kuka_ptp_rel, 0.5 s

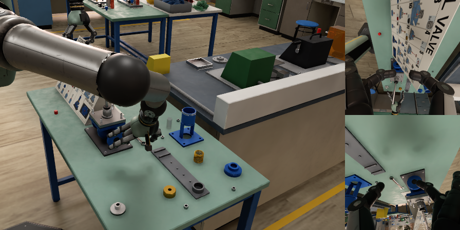R joints 91 66 -119 113 -40 7 -30, 456 -224 124, 8 49 -87, -97 25 6, 71, tips 0 -51 145, 23 102 129, 0 38 147, -23 100 132. L joints 130 64 -128 116 -70 24 -38, 463 300 302, 0 -25 -97, 100 0 0, 24, tips 0 22 129, 23 -102 130, 0 -20 131, -23 -102 130. Torso joints 783. Base. Camera -8 -1040 778, 51 70 -50, 83 -56 7

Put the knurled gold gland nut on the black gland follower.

R: PTP_REL {A1 -4.51, A2 6.39, A3 -2.64, A4 -12.15, A5 5.95, A6 7.25, A7 -6.01}
R: GRIP(58.8)
R: SET_thumb({thumb_x 0.0, thumb_y 3.2, thumb_z -0.9})
R: SET_index({index_x 0.0, index_y -2.2, index_z 2.2})
R: SET_middle({middle_x 0.0, middle_y -9.7, middle_z -0.9})
R: SET_ring({ring_x 0.0, ring_y -1.6, ring_z 1.4})
L: PTP_REL {A1 0.25, A2 -0.04, A3 0.10, A4 -0.06, A5 -0.25, A6 0.28, A7 -0.01}
SET_torso({t1 -2.4})
